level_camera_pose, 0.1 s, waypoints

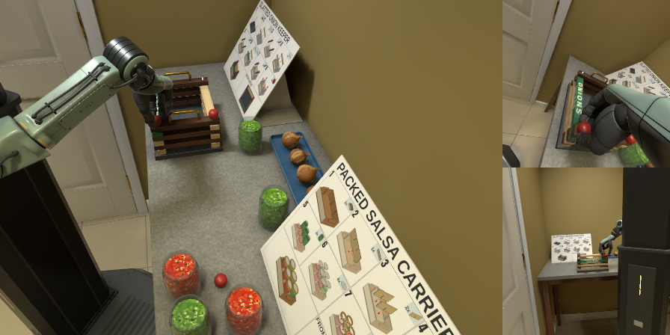R -250 575 808, -1 100 -1, 14 1 99, 18, tips 18 36 148, 31 73 149, 8 74 149, -13 51 68. Base. Camera 711, 1 68 73, 100 -2 0
R437644452499600499514501599018t500500500i500500500m500500500r500500500 B500500500

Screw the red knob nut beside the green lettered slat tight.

R438644452500600500527500596003t504527491i498490497m500489495r500501500 B501500500
